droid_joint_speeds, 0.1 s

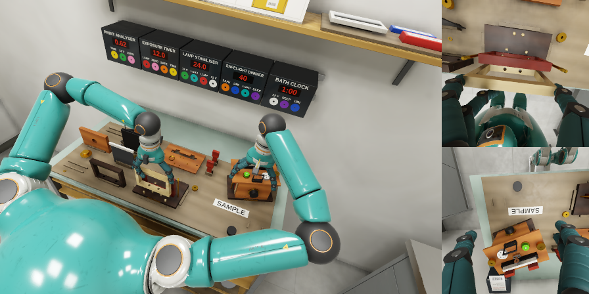R joints 138 98 -83 107 116 -107 -48, 427 -346 226, 0 0 -100, 0 100 0, 126, tips 0 -75 146, 12 74 147, -12 74 147. L joints 144 48 -83 115 -60 83 11, 350 -5 158, 0 0 -100, 7 -100 0, 112, tips 0 70 145, 12 -84 141, -12 -34 146. Torso joints 379. Base. Camera -101 -327 823, 72 15 -68, 32 -94 13

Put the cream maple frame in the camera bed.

[0.00, 0.00, 0.00, 0.01, 0.00, 0.00, 0.00, 0.00, 0.000, 0.000, 0.000, 0.000, 0.000, 0.000, 0.000, 0.000, 0.000, -0.08, -0.03, -0.06, 0.08, -0.12, -0.10, 0.06, 0.23, 0.000, 0.000, 0.000, 0.000, 0.000, 0.000, 0.000, 0.000, 0.000, 0.000, 0.000, 0.000, 0.00]
